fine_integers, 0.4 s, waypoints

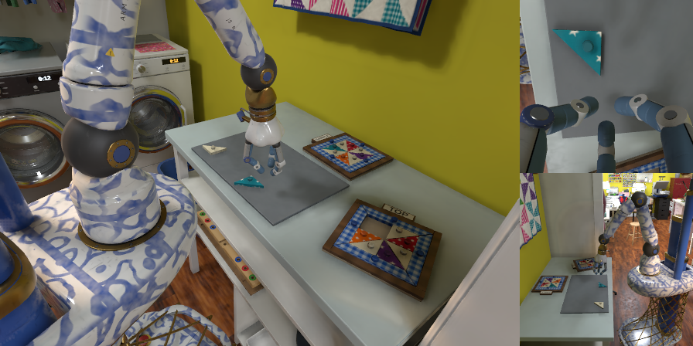R 393 -123 88, 15 -6 -99, 67 -73 15, 20, tips 0 -18 146, 15 9 146, -16 9 146. Base. Camera -168 -445 520, 70 43 -57, 55 -83 4
39295,-12281,8842,28155,10983,1763,2031,0,-1775,14613,1529,926,14611,-1635,936,14624,0,0,0

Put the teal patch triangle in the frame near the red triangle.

39965,-6334,5793,28781,12526,112,2007,0,-1723,14626,1487,909,14617,-1657,892,14627,-2,-3,0
